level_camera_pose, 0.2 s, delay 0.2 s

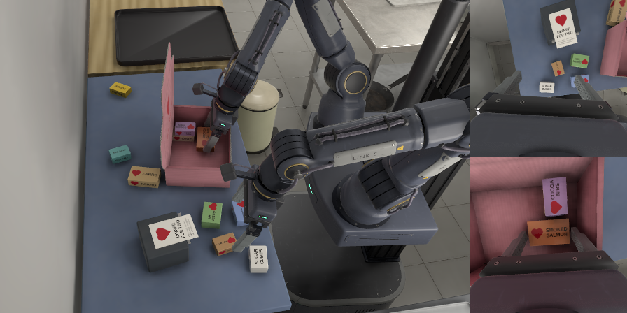R -14 898 891, -35 94 0, -2 -1 100, 91. L 62 755 505, -34 94 0, 0 0 100, 110. Base. Camera 926, 5 74 67, 100 -7 0
R497725473465594500498499600091 L515689376466594500500500600110 B500500500

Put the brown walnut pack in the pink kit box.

R497706475 L517695384469595493477500597070
